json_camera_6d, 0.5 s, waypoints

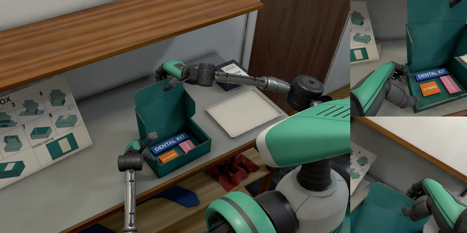R -45 -116 1304, -38 48 79, -50 -82 26, 23, tips 15 28 124, 21 65 125, 4 66 125, -13 66 122, -28 68 110. L -92 137 1316, 48 34 81, 60 54 -59, 56, tips 19 -11 125, 22 -82 126, 4 -83 125, -13 -84 122, -27 -85 109. Base. Camera 1110, -1 -71 -70
{"right": {"position": [-0.045, -0.116, 1.304], "rotation": [-0.775, 0.296, -0.559, -0.503, -0.824, 0.261], "gripper": 0.023, "thumb": [0.015, 0.028, 0.124], "index": [0.021, 0.065, 0.125], "middle": [0.004, 0.066, 0.125], "ring": [-0.013, 0.066, 0.122], "little": [-0.028, 0.068, 0.110]}, "left": {"position": [-0.092, 0.137, 1.316], "rotation": [0.636, -0.769, -0.059, 0.600, 0.541, -0.589], "gripper": 0.056, "thumb": [0.019, -0.011, 0.125], "index": [0.022, -0.082, 0.126], "middle": [0.004, -0.083, 0.125], "ring": [-0.013, -0.084, 0.122], "little": [-0.027, -0.085, 0.109]}, "base": [0.000, 0.000, 0.000]}

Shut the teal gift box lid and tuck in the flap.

{"right": {"position": [-0.046, -0.115, 1.308], "rotation": [-0.772, 0.297, -0.561, -0.506, -0.822, 0.261], "gripper": 0.023, "thumb": [0.015, 0.027, 0.124], "index": [0.021, 0.065, 0.125], "middle": [0.004, 0.065, 0.125], "ring": [-0.013, 0.066, 0.122], "little": [-0.028, 0.068, 0.109]}, "left": {"position": [-0.090, 0.148, 1.326], "rotation": [0.639, -0.768, -0.045, 0.599, 0.533, -0.597], "gripper": 0.059, "thumb": [0.004, -0.009, 0.123], "index": [0.020, -0.083, 0.126], "middle": [0.004, -0.082, 0.125], "ring": [-0.013, -0.083, 0.122], "little": [-0.028, -0.085, 0.109]}, "base": [0.000, 0.000, 0.000]}
